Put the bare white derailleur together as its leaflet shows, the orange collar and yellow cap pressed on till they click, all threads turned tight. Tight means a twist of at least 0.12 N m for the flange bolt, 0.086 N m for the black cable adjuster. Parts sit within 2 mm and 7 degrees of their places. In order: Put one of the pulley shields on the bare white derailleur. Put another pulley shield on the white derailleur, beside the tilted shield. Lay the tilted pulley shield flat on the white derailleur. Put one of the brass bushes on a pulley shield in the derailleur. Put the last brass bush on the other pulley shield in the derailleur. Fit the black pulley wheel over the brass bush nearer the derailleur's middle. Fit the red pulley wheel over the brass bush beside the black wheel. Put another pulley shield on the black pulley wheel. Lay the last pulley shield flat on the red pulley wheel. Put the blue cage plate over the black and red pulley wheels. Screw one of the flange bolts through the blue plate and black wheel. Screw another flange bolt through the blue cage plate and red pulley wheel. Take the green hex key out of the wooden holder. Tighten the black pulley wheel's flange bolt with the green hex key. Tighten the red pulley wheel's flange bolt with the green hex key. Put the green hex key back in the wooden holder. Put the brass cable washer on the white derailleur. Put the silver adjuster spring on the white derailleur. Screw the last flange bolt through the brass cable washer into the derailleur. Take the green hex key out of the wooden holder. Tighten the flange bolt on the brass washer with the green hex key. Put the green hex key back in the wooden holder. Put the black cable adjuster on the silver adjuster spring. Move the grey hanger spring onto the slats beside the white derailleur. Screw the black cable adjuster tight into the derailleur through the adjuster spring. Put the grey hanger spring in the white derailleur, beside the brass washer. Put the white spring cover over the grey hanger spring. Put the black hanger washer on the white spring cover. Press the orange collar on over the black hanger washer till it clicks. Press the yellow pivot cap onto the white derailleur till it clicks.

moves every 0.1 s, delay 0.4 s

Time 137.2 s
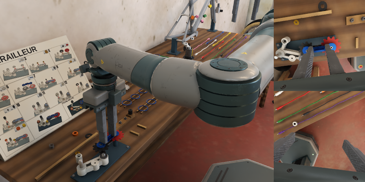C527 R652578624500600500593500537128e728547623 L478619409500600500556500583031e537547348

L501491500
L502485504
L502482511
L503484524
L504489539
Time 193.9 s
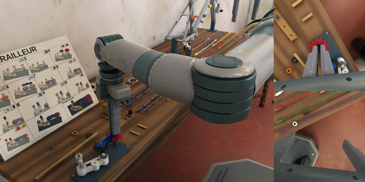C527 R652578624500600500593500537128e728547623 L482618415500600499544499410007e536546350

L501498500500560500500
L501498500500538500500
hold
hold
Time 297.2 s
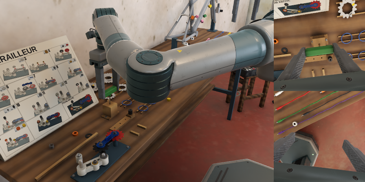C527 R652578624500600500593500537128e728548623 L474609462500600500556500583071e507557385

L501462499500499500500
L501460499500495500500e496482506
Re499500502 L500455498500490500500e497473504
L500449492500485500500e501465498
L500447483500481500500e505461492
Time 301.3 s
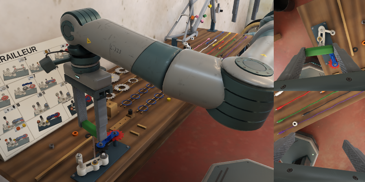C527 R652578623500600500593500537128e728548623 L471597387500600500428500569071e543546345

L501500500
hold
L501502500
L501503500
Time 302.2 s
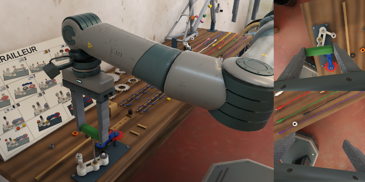C527 R652578624500600500593500537128e728548623 L471600387500600500421500561071e543546344

L501500500500520500500
L501500500500541499500
L501500499500558499500
L501500499500563499500
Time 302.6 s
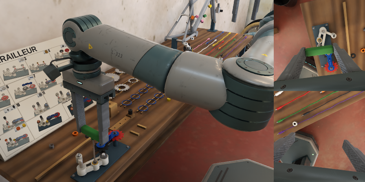C527 R652578624500600500593500537128e728548623 L471600387499600500421500561071e543546344

L501500499500565500500
L501500500500565500500
L501500500500565500500e498503500
L501500500500565500500
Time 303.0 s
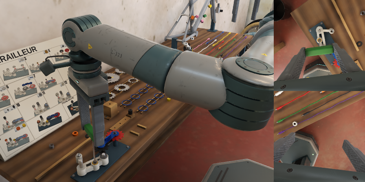C527 R652578624500600500593500537128e728548623 L471600387500600500454500589071e543546344

L501500500500565499500
L501500500500565499500
L501500500500565500500
L501500500500565500500
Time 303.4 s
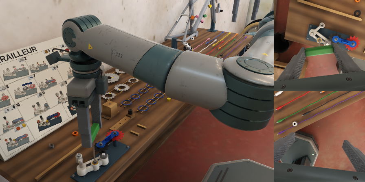C527 R652578624500600500593500537128e728548623 L471600387499600500535500594071e543546344

L501500500500565500500
L501500500500566500500
L501500500500566500500
L501500500500563500500
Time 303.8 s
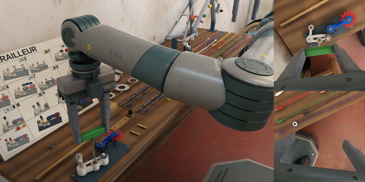C527 R652578624500600500593500537128e728548623 L471600387500600500589500546071e543546344

L501500500500546499500
hold
hold
L501500500500505500500
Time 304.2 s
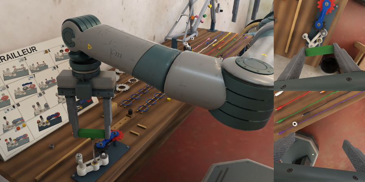C527 R652578624500600500593500537128e728548623 L471600387500600500597500476071e543546344

hold
hold
hold
L501500499500490499500
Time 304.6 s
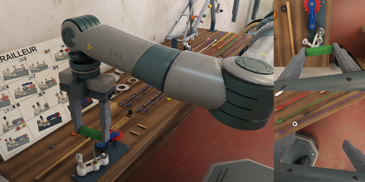C527 R652578624500600500593500537128e728548623 L471600387500600500590500457071e543545344

L501499499500480499500
L501496500500479500500
L501491500500485500500
L502482503500490500500
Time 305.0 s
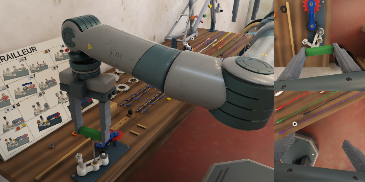C527 R652578624500600500593500537128e728548623 L471600387500600500590500457071e543545344

L502475510500490500500
L503472524500485500500
L503473540500481500500
L504477554500477500500
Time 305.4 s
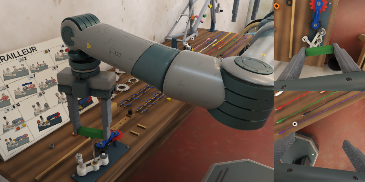C527 R651578623500600500593500537128e728548623 L471599387500600500597500475071e543545345

L505481563500475500500
L506484568500473500500
L507485570500472500500
L506486570501472500500
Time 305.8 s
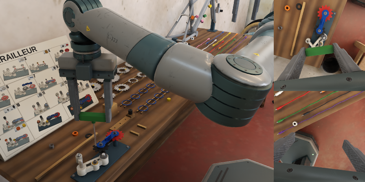C527 R652578623500600500593500537128e728548623 L471591396500600500600500492071e539546347

Re500501500 L506486570501472499500e462498543
L506486570501473499500
L507486570500473500500e466490548
L506487570500473500500e468484550
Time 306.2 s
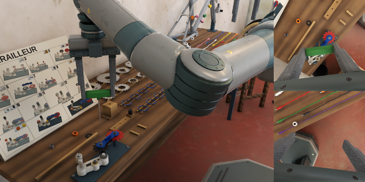C527 R651578624500600500593500537128e728548623 L472585418500600499597501522071e527547357

L506491568500472500500e473480547
L505507558501473500500
L504525544501474501500
L503537526501478500500
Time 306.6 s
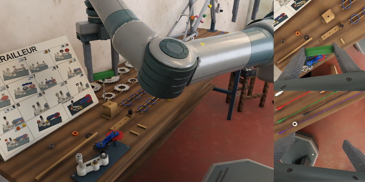C527 R651578624500600500593500537128e728548623 L473581441500600500586500551071e515546372

L501540512501482500500
L501531503501488500500
L501521500
L501511499
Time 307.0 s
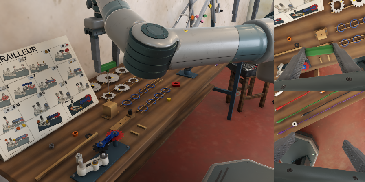C527 R652578624500600500593500537128e728549623 L474584460500600499566501575071e507542385

hold
hold
hold
hold
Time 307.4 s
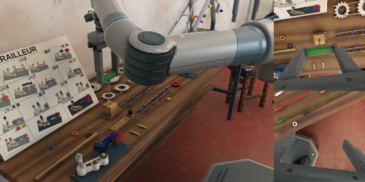C527 R652578624500600500593500537128e728549623 L474595462500600500556500583071e506546385

hold
Re501494499 L500502499e500496500
L500505499
L500509499
L501511499
hold
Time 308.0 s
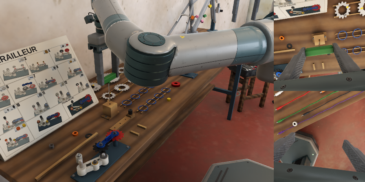C527 R652578624500600500593500537128e728549623 L474595462500600500556500583071e506546385

hold
L501500499
hold
hold
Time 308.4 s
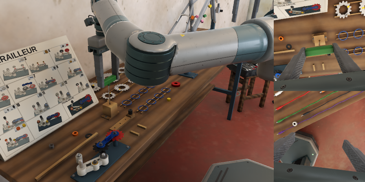C527 R652578624500600500593500537128e728548623 L474598462500600500556500583071e507546385

hold
L501506499
L501513499
L501520499
L500522500
L500520500
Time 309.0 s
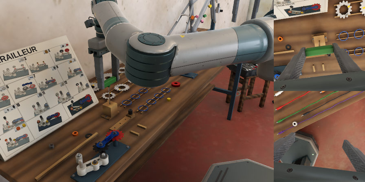C527 R652578624500600500593500537128e728548623 L474599462500600500556500583071e507546384

L500516499
L501509499
L501504499
hold
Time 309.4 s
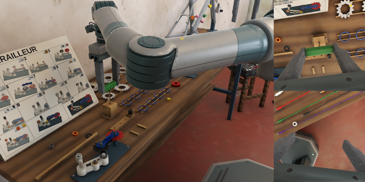C527 R652578624500600500593500537128e728548623 L474604462500600500556500583071e507548384

hold
hold
L500499499500500500513
hold
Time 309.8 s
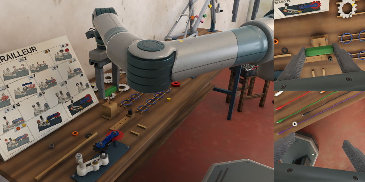C527 R652578624500600500593500537128e728548623 L474609462500600500556500583071e507550384

hold
hold
hold
hold
L501494500
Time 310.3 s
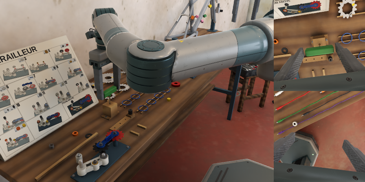C527 R652578624500600500593500537128e728548623 L474609462500600500556500583084e507550384

L501484500
L505477499
L512475497
L523483495
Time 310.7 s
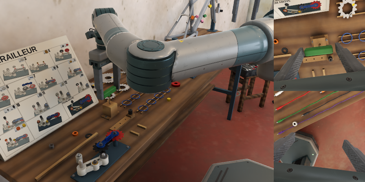C527 R652578624500600500593500537128e728548623 L474609462500600500556500583084e507550384

L534498492
L540516491500500500460
L540530491500500500460
L534536492500500499460e509509485
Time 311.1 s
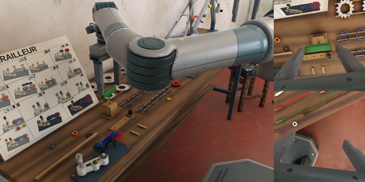C527 R652578624500600500593500537128e728548623 L475603462500600500556500583084e507548384

L525536494500500499475e507508488
L517531496
L509525497
L504516498
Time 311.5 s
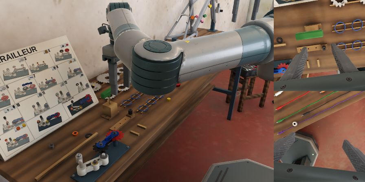C527 R652578624500600500593500537128e728547623 L488607459499600500556501583043e511550377

hold
L501503499
hold
hold
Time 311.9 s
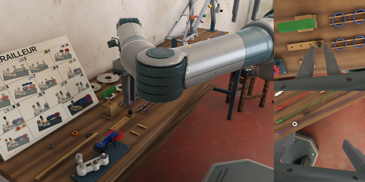C527 R652578624500600500593500537128e728547623 L493617458500600500556500583023e512552376

hold
L500507500
L500514500
L500519500
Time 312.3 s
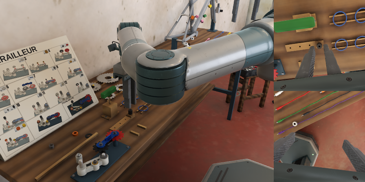C527 R652578624500600500593500537128e728547623 L494619458500600500556500583023e512552375

L500517500
L500512500
L501508499
hold
L501502499
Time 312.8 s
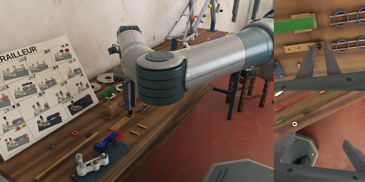C527 R652578624500600500593500537128e728547623 L494623458500600500556500583023e512554375

hold
L500500500500500500487
hold
hold
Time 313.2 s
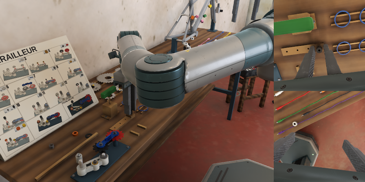C527 R652578624500600500593500537128e728547623 L494626458500600500556500583023e512555376

hold
hold
hold
L501491499
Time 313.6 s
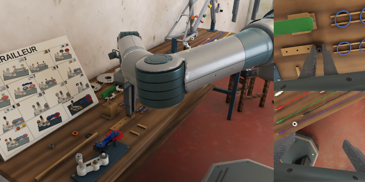C527 R652578624500600500593500537128e728547623 L494627458500600500556500583015e512555376

L500482499500498501500
L498472495500488501500
L494468488500474500500
L487468474500458500500
L479471461500446500500
L472475450501438500500
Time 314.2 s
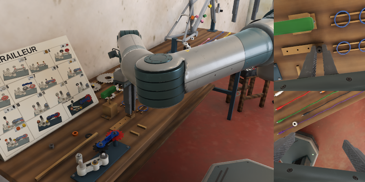C527 R652578624500600500593500537128e728547623 L494625458500600500555500583015e512554376

L469480444501434500500
L467484441500433500500
L467487440500432500500
L467490440499432500500
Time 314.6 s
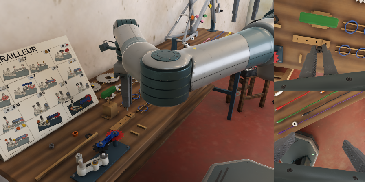C527 R652578624500600500593500537128e728547623 L490615452500600500519500598015e515551371

L467493439499432501500
L466496439499432501500
L466498439500432501500
L467501440500433501500
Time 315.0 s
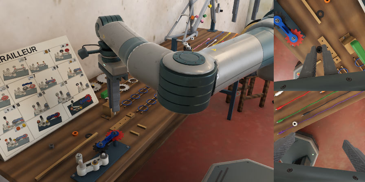C527 R652578624500600500593500537128e728547623 L480609433500600501446500584015e524549361

L468503443500435501500
L474509452499443501500
L480515464499453500500
L488518478499469501500
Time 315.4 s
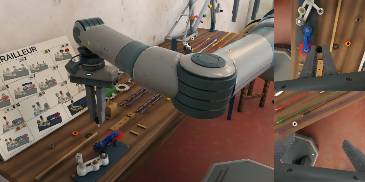C527 R652578624500600500593500537128e728547623 L467607411500600500401500513015e531547354

L495516490
L499510496500494501500
hold
L501500500
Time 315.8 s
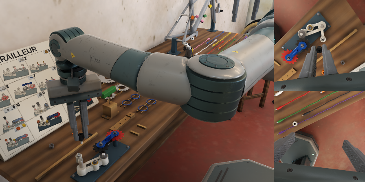C527 R652578623500600500593500537128e728547623 L459611395501600500413501451015e532547352

hold
hold
hold
L501500500500492500500
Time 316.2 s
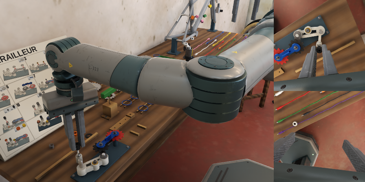C527 R652578624500600500593500537128e728547623 L458614393500600500418500443015e533548352

L501501501500486500500
L501502501500486500500
L501503500
L501505500
L501506499
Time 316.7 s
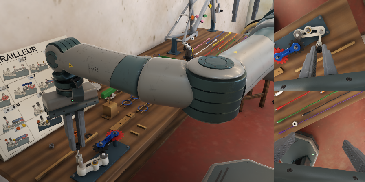C527 R652578624500600500593500537128e728547623 L458615394500600500421500438015e533548352

L501508499
L501510499
hold
hold
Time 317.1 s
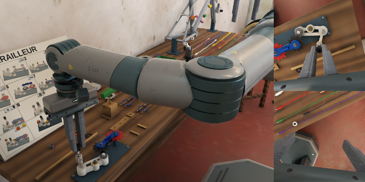C527 R652578624500600500593500537128e728547623 L458615394500600500426500433015e533548352

hold
hold
L501499500
hold
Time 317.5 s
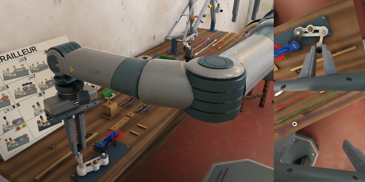C527 R652578624500600500593500537128e728547623 L458618394500600500426500433015e533548352

hold
L501495500
L501491500
L501488500
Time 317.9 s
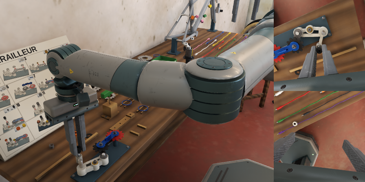C527 R652578624500600500593500537128e728547623 L458618394500600500426500433015e533548352

L501487500
hold
L500494500
hold
